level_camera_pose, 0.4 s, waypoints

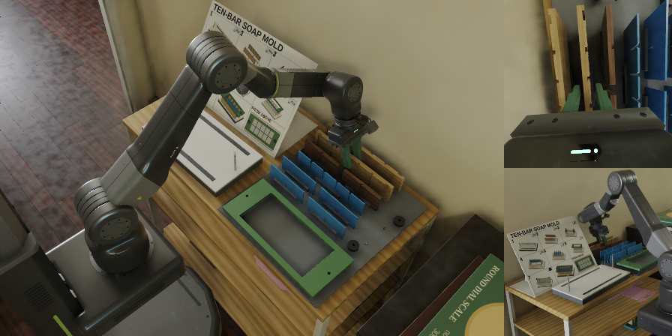R 272 1044 867, 21 95 -24, -75 0 -66, 29. Base. Camera 1824, 0 78 63, 100 0 0
R568761467521595476425500434029 B500500500

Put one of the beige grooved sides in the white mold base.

R568761467520595476425499434000
